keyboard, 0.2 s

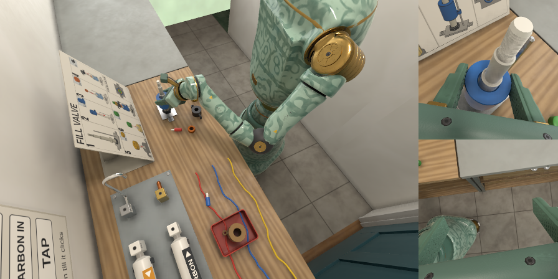R -28 431 982, -39 90 -19, -50 -4 86, 110. L -191 629 530, -72 62 31, 40 0 92, 53. Base. Camera 725, 0 88 47, 100 -1 0

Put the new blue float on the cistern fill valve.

L> z23
